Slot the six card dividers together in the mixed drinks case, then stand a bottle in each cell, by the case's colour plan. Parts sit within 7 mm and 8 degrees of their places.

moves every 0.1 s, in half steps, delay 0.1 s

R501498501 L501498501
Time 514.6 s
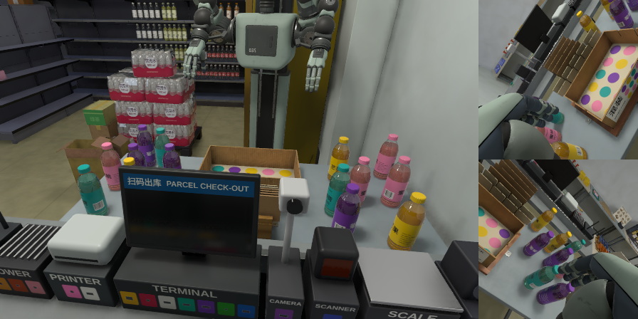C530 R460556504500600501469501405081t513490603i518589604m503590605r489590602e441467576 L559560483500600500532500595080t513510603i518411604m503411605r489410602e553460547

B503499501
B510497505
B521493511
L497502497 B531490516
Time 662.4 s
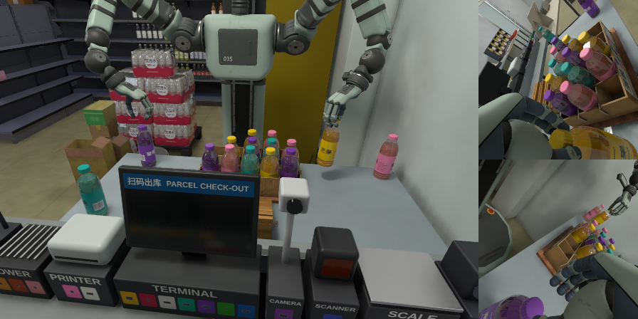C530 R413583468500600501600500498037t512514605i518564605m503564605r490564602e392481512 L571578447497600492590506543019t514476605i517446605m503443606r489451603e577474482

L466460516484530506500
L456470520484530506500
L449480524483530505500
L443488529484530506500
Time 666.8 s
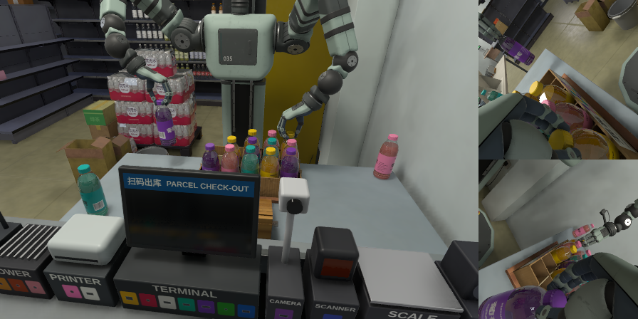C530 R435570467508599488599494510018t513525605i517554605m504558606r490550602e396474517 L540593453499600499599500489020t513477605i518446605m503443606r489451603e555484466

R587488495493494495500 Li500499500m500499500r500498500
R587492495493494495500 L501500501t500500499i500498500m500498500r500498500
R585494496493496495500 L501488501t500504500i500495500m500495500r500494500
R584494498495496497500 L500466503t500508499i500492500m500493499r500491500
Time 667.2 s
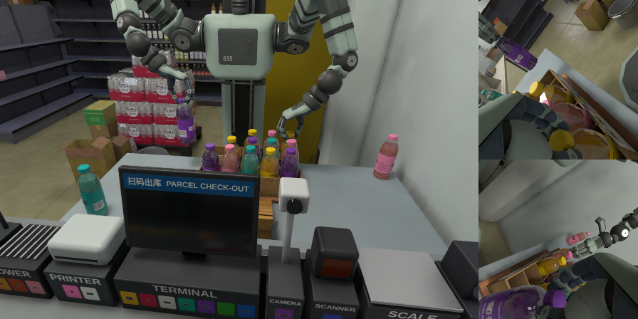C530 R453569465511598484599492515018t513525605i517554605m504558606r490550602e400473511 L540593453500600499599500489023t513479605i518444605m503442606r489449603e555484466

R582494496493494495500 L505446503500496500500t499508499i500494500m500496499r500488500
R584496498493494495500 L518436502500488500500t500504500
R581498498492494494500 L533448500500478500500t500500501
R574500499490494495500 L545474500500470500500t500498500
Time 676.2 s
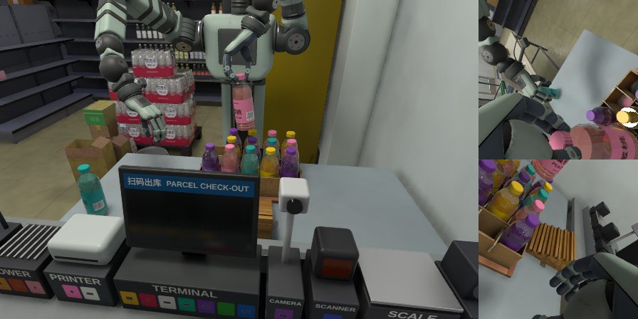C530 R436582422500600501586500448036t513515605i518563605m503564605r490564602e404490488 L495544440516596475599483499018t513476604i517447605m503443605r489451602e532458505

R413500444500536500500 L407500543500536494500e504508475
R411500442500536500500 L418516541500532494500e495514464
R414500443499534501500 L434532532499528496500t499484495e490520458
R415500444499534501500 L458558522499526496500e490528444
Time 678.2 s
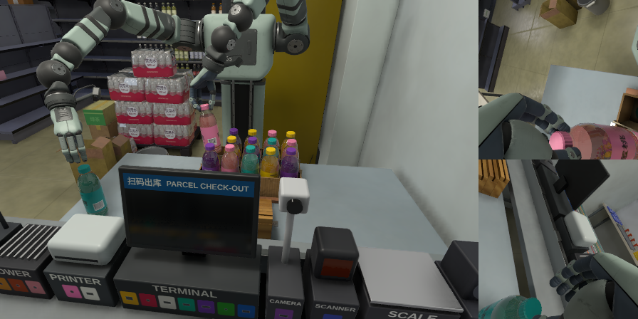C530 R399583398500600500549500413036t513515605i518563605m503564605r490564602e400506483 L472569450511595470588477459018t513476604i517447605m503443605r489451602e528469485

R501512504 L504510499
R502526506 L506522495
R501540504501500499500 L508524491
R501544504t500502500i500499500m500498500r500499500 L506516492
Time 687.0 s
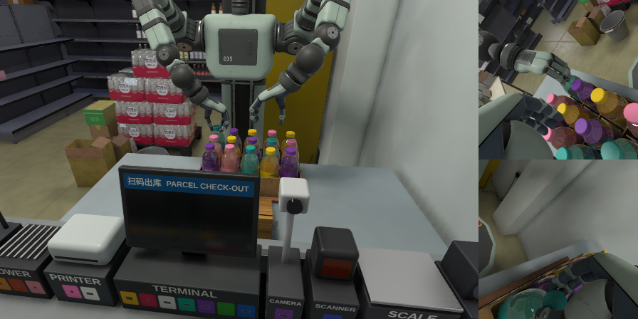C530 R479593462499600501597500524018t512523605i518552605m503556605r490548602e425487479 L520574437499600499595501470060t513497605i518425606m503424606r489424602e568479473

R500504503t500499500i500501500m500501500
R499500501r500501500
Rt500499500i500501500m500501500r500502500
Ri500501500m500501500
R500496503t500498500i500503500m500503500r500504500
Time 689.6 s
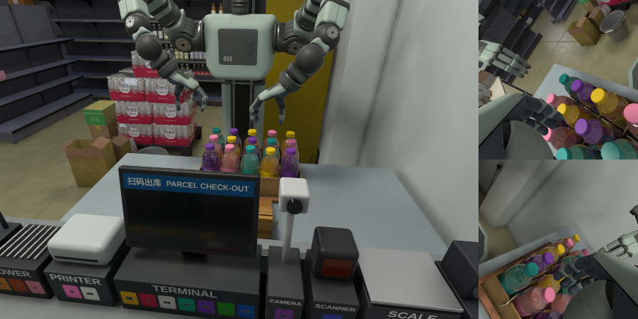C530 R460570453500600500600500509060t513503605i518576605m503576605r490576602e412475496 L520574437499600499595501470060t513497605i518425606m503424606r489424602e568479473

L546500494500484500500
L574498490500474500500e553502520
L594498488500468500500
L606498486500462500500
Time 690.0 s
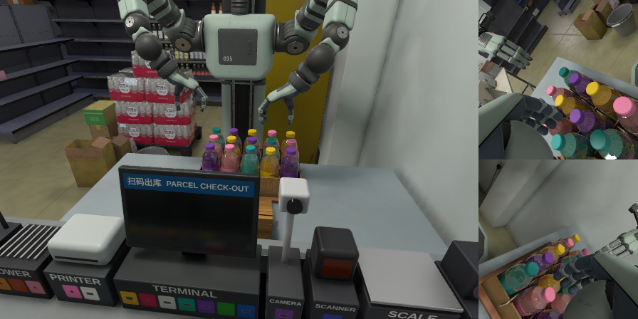C530 R459570453500600500600500509060t513503605i518576605m503576605r490576602e412475496 L531574435499600499599501483060t513497605i518425606m503424606r489424602e578478477

L609500484501462499500
L606498483501462499500
L599498484500464497500
L579498489499472499500
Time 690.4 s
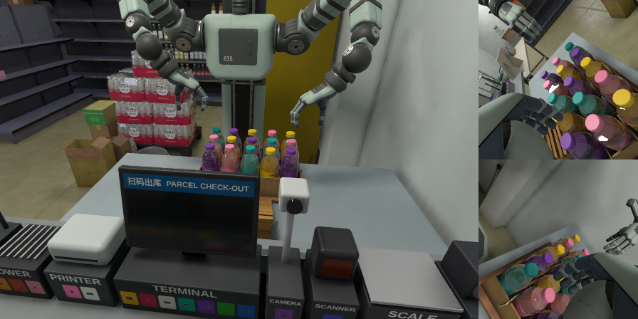C530 R460570453500600500600500509060t513503605i518576605m503576605r490576602e412475496 L554574431500600500599500511060t513497605i518425606m503424606r489424602e589479485

L557498492500480500500
L531498496
L508500500500496500500
hold
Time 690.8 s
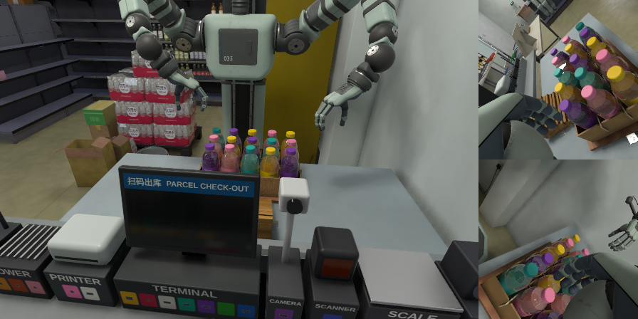C530 R460570453500600500600500509060t513503605i518576605m503576605r490576602e412475496 L564574429500600500597500523060t513497605i518425606m503424606r489424602e593481487

L497498503
hold
hold
L497498503
L497496503
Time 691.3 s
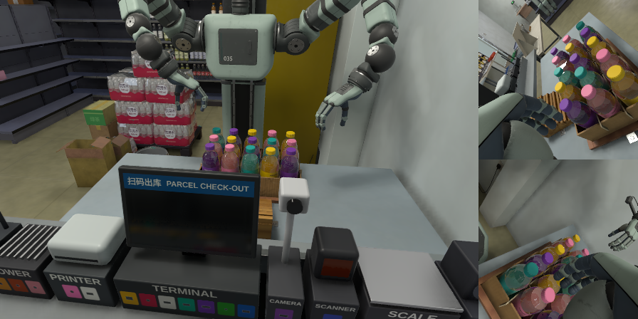C530 R460570453500600500600500509060t513503605i518576605m503576605r490576602e412475496 L564574429500600500597500524060t513497605i518425606m503424606r489424602e593480487

L497496503
hold
hold
hold
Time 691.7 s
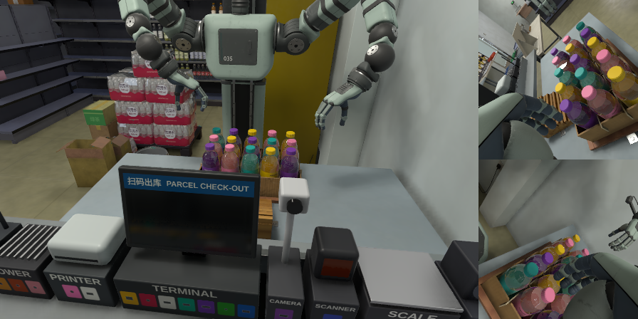C530 R460570453500600500600500509060t513503605i518576605m503576605r490576602e412475496 L564574429500600500597500524060t513497605i518425606m503424606r489424602e593480487

hold
hold
hold
hold
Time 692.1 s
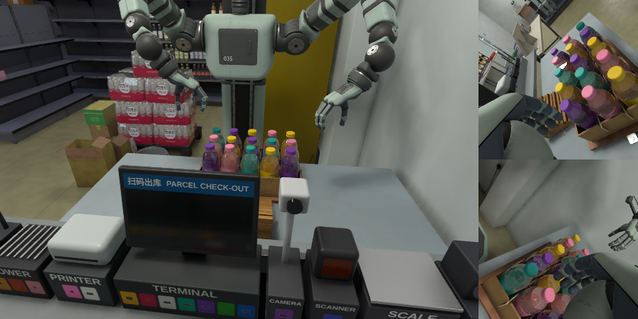C530 R460570453500600500600500509060t513503605i518576605m503576605r490576602e412475496 L564574429500600500597500524060t513497605i518425606m503424606r489424602e593480487

hold
hold
hold
hold
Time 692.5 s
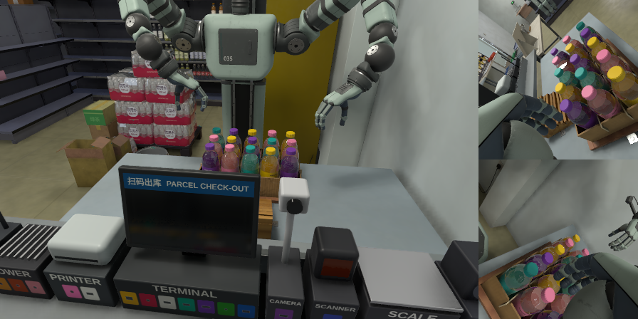C530 R460570453500600500600500509060t513503605i518576605m503576605r490576602e412475496 L564574429500600500597500524060t513497605i518425606m503424606r489424602e593480487

done
